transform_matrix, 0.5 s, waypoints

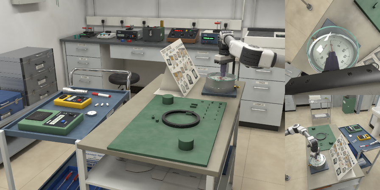R 739 -244 111, 0 0 -100, 60 80 0, 0. Base. Camera 549 1543 632, 34 -87 -35, -93 -36 -2
matrix: -0.797 0.603 -0.001 0.739 0.603 0.797 -0.003 -0.244 -0.001 -0.003 -1.000 0.111; gripper: 0.000
base: 0.000 0.000 0.000

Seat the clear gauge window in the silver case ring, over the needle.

matrix: -0.797 0.603 -0.005 0.735 0.603 0.797 -0.001 -0.240 0.004 -0.004 -1.000 0.116
